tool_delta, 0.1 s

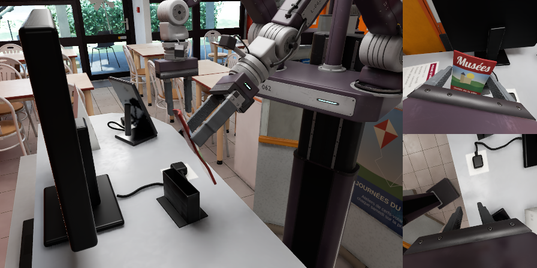R -65 311 843, 3 100 -8, -91 0 -42, 43. L -20 255 548, -68 61 -40, -27 30 91, 98. Camera 434, 0 42 91, 100 1 0

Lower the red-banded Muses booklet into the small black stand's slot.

R500500500500500500499 L518503502507514474499
